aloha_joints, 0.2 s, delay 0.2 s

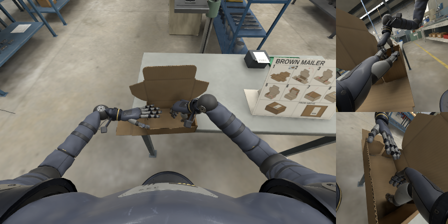R joints 20 27 -42 112 39 -71 -5, 443 -53 846, -1 -1 -100, 59 81 -1, 30, tips 14 24 124, 21 69 125, 4 69 126, -12 70 122, -27 72 109. L joints 11 34 -27 86 109 -69 -74, 412 112 822, -17 -58 -80, -24 81 -53, 48, tips 69 -88 86, 34 -146 93, 5 -156 99, -23 -148 94, -50 -127 77. Torso joints 744. Base. Head 0 59. Camera 117 0 1440, 52 0 -85, 0 -100 0
[0.199, 0.588, -0.465, 1.493, 1.894, -1.199, -1.291, 0.50, 0.069, -0.088, 0.086, 0.034, -0.146, 0.093, 0.005, -0.156, 0.099, -0.023, -0.148, 0.094, -0.050, -0.127, 0.077, 0.357, 0.470, -0.725, 1.949, 0.674, -1.238, -0.094, 0.31, 0.014, 0.024, 0.124, 0.021, 0.069, 0.125, 0.004, 0.069, 0.126, -0.012, 0.070, 0.122, -0.027, 0.072, 0.109, 0.744, 0.000, 0.000, 0.000, 0.001, 1.023]

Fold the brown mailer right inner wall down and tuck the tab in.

[0.204, 0.572, -0.480, 1.486, 1.874, -1.189, -1.279, 0.56, 0.069, -0.083, 0.091, 0.034, -0.145, 0.094, 0.005, -0.157, 0.098, -0.023, -0.148, 0.094, -0.051, -0.126, 0.075, 0.321, 0.457, -0.746, 1.879, 0.632, -1.159, -0.115, 0.31, 0.015, 0.025, 0.124, 0.021, 0.069, 0.125, 0.004, 0.069, 0.126, -0.012, 0.069, 0.122, -0.027, 0.071, 0.109, 0.743, 0.000, 0.000, 0.000, 0.000, 1.023]
